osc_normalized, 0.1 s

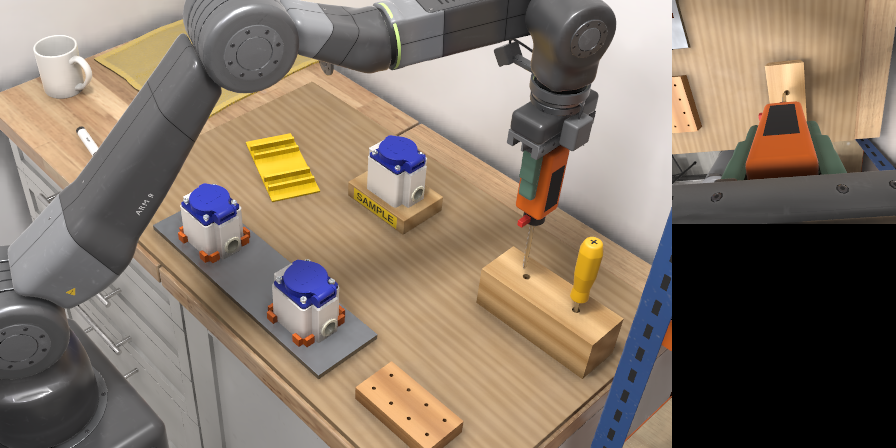R 662 -289 258, 0 -1 -100, 100 1 0, 42. Base. Camera -133 -793 991, 49 56 -67, 75 -66 1

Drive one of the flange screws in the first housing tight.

[-0.090, 0.065, 0.034, 0.000, 0.000, 0.000, 0.42, 0.000, 0.000, 0.000]
